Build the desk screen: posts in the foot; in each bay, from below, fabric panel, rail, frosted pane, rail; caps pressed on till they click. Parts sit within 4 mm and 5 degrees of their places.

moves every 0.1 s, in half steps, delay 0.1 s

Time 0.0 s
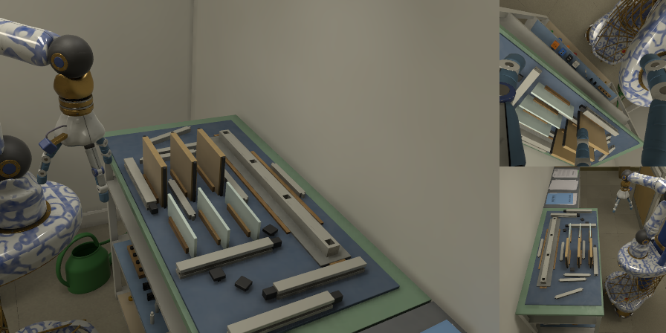C531 R421637442499600500433499574142t500418647i571541647m429541647e344574465

hold
R500498500t500506500i495497500m505497500
R500494500t500512500i490494500m510494500
Ri490494500m510494500
Rt500509499i491495499m509495499
Rt500506500i491495500m509495500
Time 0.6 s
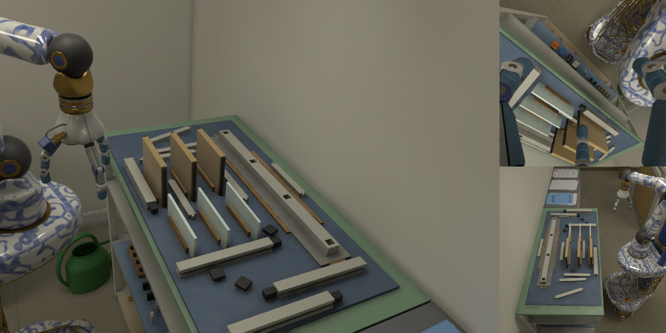C531 R421636442499600500433499574131t500427647i564537647m436537647e344574465

Rt500505500i490495500m510495500
Rt500506500i490494500m510494500
Rt500507500i490494500m510494500
Rt500508500i490494500m510494500
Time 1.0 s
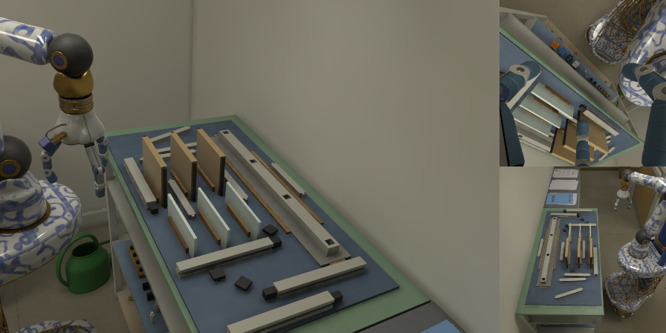C531 R421636442499600500433499574106t500436647i551530647m449530647e344574465

Rt500508500i490494500m510494500
R500494500t500508500i490494500m510494500
R500482500t500508500i490494500m510494500e500482500
R500466500t500509500i489494500m511494500e500464500
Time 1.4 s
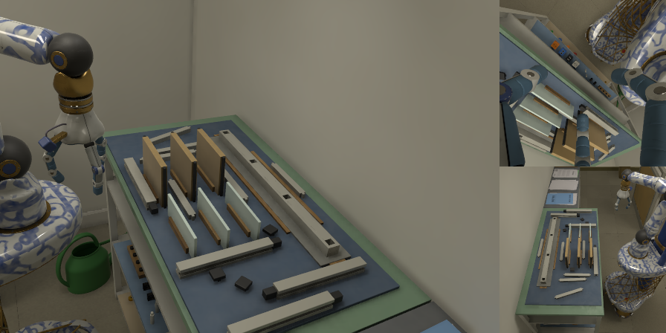C531 R421635442499600500433499574081t500445647i540523647m460523647e344574465

R500456500t500509500i489494500m511494500e500456500
R500452500t500512500i495497500m505497500e500458500
R500456500t500512500i495497500m505497500e500460500
R500470500t500512500e500460500
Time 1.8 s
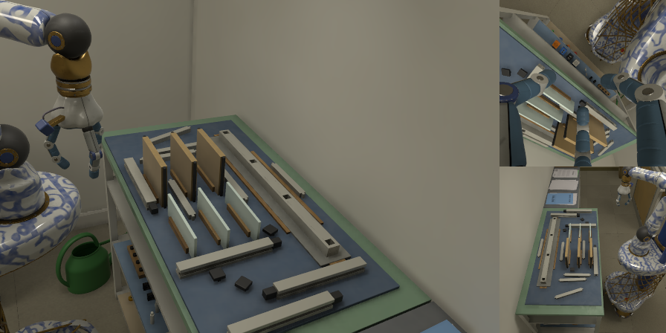C531 R421627442499600500433499574059t500455647i529517647m471517647e344566465

R500486500t500504499i493496498m507496498
Rt500501500i499499500m501499500
Rt500502500i499499500m501499500
Rt500513497i488493495m512493495
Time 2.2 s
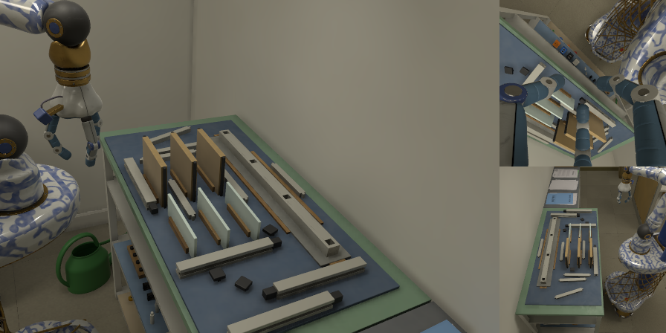C531 R421622442499600500433499574043t500466646i524514646m476514646e344560465

Rt500501500i501501500m499501500
Rt500501501
Rt500497502 B505497493
B515491481
